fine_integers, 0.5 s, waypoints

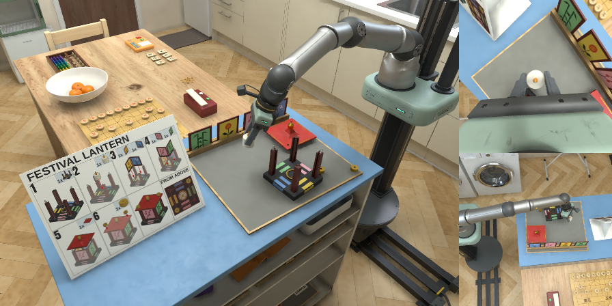R 824 0 153, 31 -21 -93, -57 -82 -1, 36. Base. Camera 1401 706 858, -44 -62 -65, -82 58 1
82373,-50,15339,28492,-8882,5544,3600,0,0,0

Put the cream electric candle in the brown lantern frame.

76083,8040,21051,27979,-9934,5387,16,0,0,1
